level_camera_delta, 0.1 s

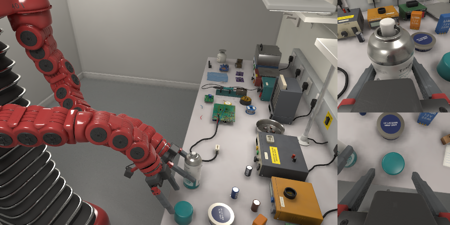R 16 656 482, 45 89 -10, -19 -1 -98, 80. L 102 682 616, 82 45 -36, -40 0 -91, 66. Camera 1601, 0 55 83, 100 0 0

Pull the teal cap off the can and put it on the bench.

R496495501501500501501 L500501500500500500486
